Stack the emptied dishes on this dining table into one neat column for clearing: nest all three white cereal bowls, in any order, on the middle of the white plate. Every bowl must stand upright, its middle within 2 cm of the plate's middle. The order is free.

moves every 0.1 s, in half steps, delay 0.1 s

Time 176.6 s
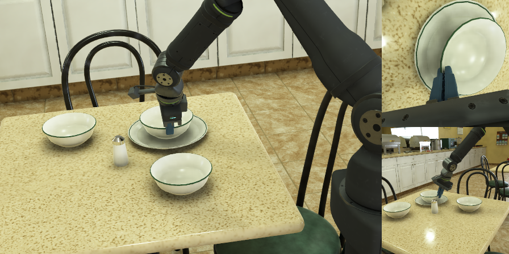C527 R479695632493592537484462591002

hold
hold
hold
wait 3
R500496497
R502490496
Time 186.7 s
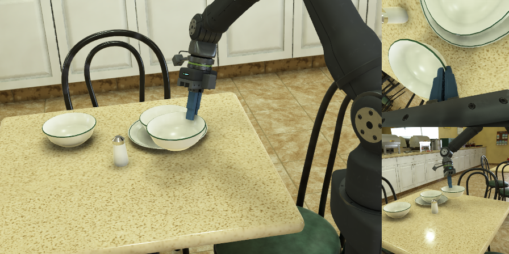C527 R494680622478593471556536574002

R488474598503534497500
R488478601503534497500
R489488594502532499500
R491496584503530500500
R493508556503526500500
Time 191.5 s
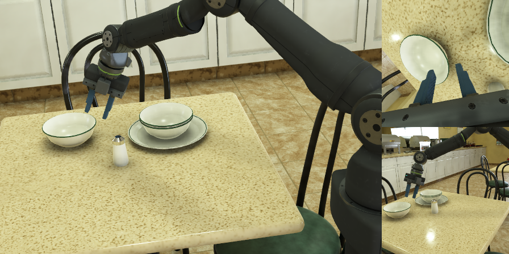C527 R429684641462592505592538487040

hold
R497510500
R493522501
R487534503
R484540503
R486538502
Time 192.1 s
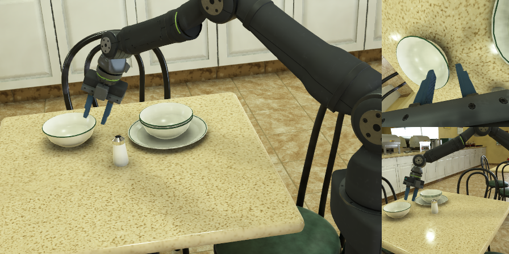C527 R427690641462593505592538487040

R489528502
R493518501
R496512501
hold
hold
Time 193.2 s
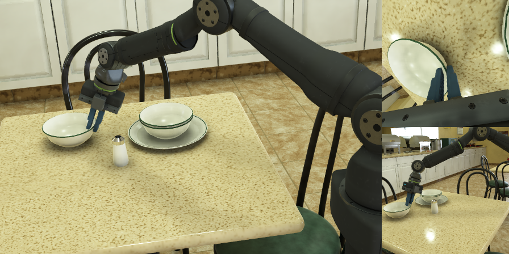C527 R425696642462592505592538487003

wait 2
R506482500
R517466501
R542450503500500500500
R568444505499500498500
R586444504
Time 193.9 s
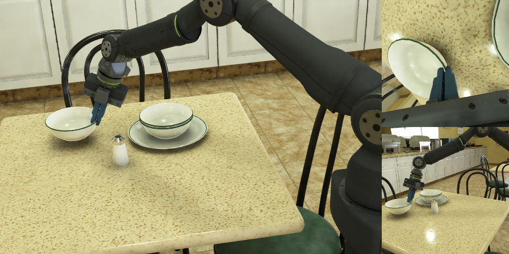C527 R430690642463593505592538487002

R595454502499500496500
R599460504
R600466505499500496500
R603470506
R603474506499500496500
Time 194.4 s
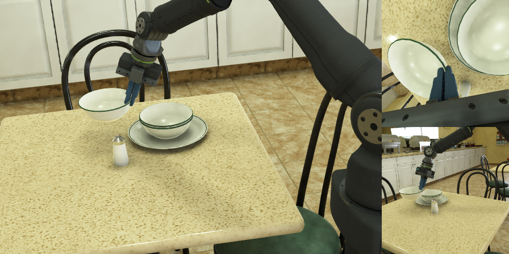C527 R455677643465593505593535487002

R603480506
R606484506499500496500
R600488505
R586496504497500497500
R561506503497500497500
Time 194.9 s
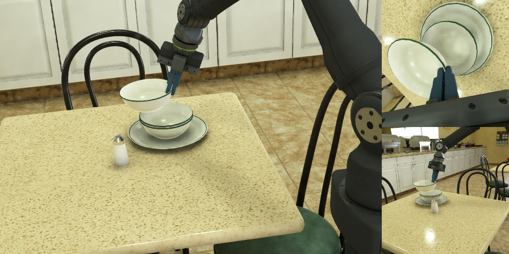C527 R483672644467594504594533487002

R537512502
R516510500
R504504502
hold
hold
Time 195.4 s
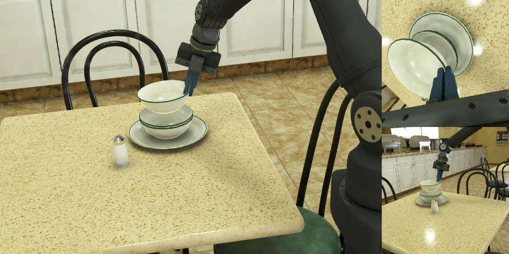C527 R492674645469595503594531486002

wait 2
R500510500
R500522500
R500534500
R499540498
R499540498
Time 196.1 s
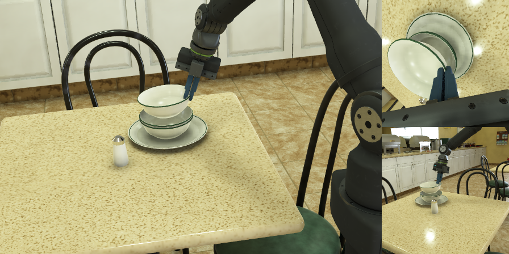C527 R492678645469595503594531486002

R502534499
R502526499
R500520500
R500512500
R500508500500500500538
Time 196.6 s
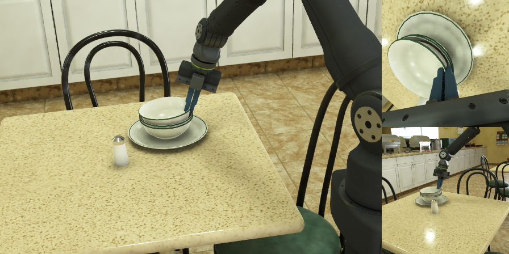C527 R492687645469595503594531486002

R500504500
hold
R500500500
hold
hold
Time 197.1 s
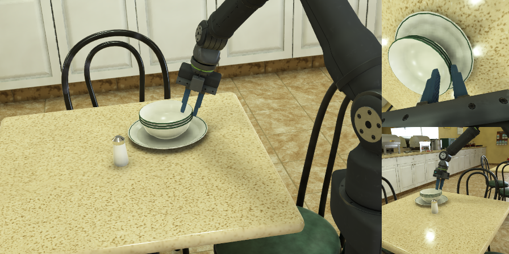C527 R492688645469595503594531486034

hold
hold
R504484499
R511462498500500500540
R517432498500500500540
R520410499500500500540
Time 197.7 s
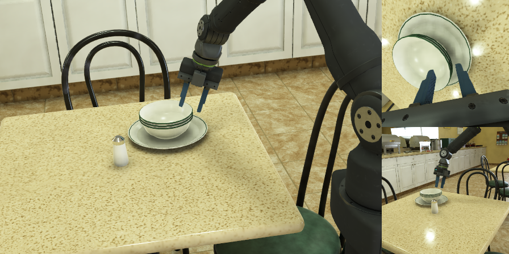C527 R494683644469595503594531486040

R518402500500500500540
R514410501500500500540
R508434501500500500540
R504458499500500500530
R500482500
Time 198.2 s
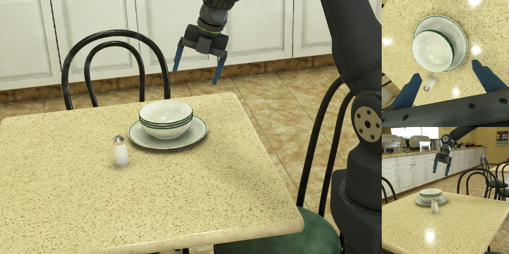C527 R498661644469595504594532486109

R500494500
hold
hold
hold
hold
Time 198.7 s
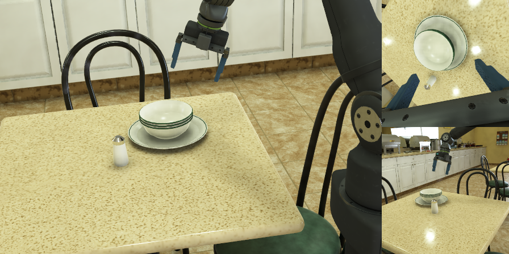C527 R498659644469595503594531486110

hold
hold
hold
hold
hold
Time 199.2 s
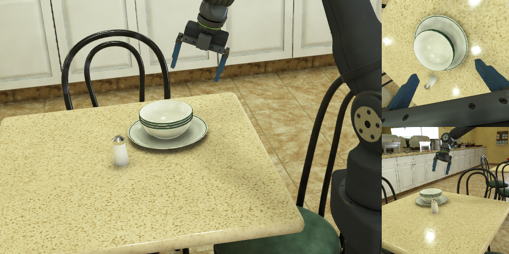C527 R498659644469595503594531486110

done
